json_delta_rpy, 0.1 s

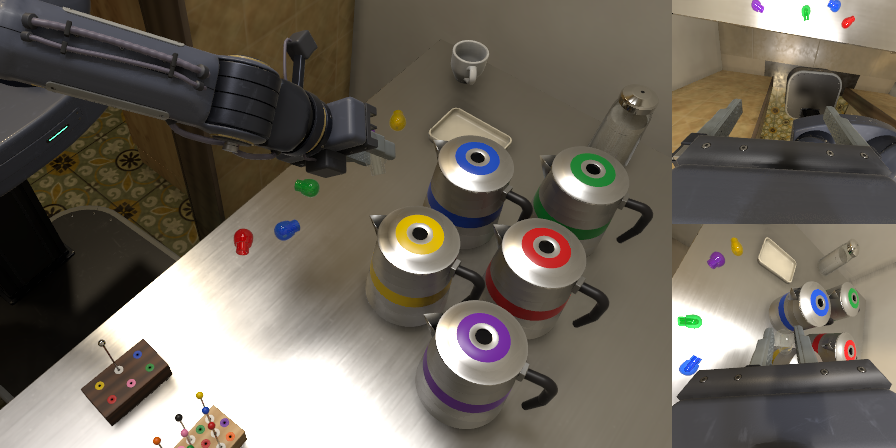R 610 229 973, 31 66 -69, 76 26 59, 26. L 336 291 1141, 0 0 -100, 0 -100 0, 110. Camera 873 -232 1549, -33 49 -81, 80 60 3

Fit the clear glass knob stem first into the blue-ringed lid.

{"right": {"position": {"x": 5.5, "y": 6.1, "z": 5.0}, "rotation": {"roll": 3.9, "pitch": 1.6, "yaw": -4.6}, "grip": 0.00}}
